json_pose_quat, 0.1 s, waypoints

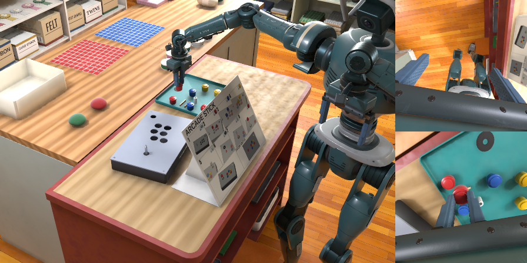R 246 -723 104, 0 0 -100, -99 -15 0, 22. L 390 149 426, 0 0 -100, 0 -100 0, 110. Base. Camera 1291 611 1114, -52 -60 -60, -77 64 2
{"right": {"position": [0.246, -0.723, 0.104], "rotation": [0.000, -0.757, 0.653, -0.001], "gripper": 0.022}, "left": {"position": [0.390, 0.149, 0.426], "rotation": [0.000, -1.000, -0.001, 0.000], "gripper": 0.110}, "base": [0.000, 0.000, 0.000]}

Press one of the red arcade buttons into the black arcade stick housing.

{"right": {"rotation": [-0.002, -0.757, 0.653, 0.002], "gripper": 0.013}, "left": {"position": [0.389, 0.149, 0.426]}, "base": [0.048, 0.019, -0.003]}
